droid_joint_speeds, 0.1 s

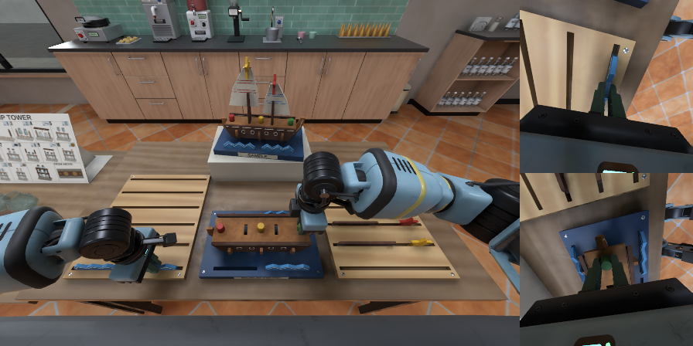R joints 94 35 -82 119 -105 94 -8, 403 -116 90, 1 1 -100, -100 0 -1, 19. L joints 88 69 -93 134 64 -78 -22, 322 286 18, 0 1 -100, -100 0 0, 7. Torso joints 436. Base. Head 0 47. Camera 177 0 547, 68 0 -73, 0 -100 0

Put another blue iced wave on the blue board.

[0.00, 0.00, 0.00, 0.00, -0.01, 0.00, 0.00, 0.69, 0.00, 0.00, 0.00, 0.00, 0.00, 0.00, 0.00, 1.00, 0.000, 0.000, 0.000, 0.00, 0.00, 0.00]
